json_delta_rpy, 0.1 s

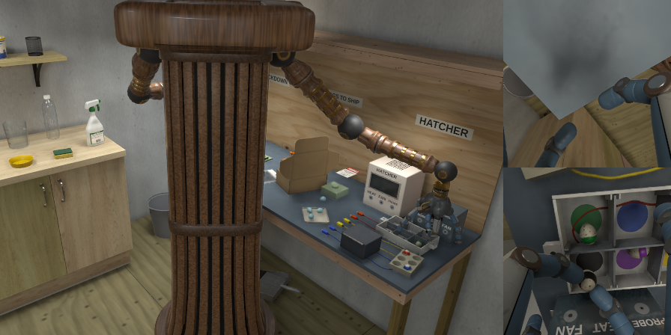R -157 -875 900, 4 1 -100, 97 -24 3, 19, tips 0 -19 162, 116 0 177, 0 19 162, -116 0 176. L 730 88 1019, 0 -1 -100, -67 -74 1, 46, tips 0 32 163, 144 0 159, 0 -33 163, -146 0 157. Base. Camera -1605 -21 1858, 91 -7 -42, -6 -100 3

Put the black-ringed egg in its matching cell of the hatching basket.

{"right": {"position": {"x": -0.1, "y": 0.1, "z": -6.8}, "grip": 0.02}}
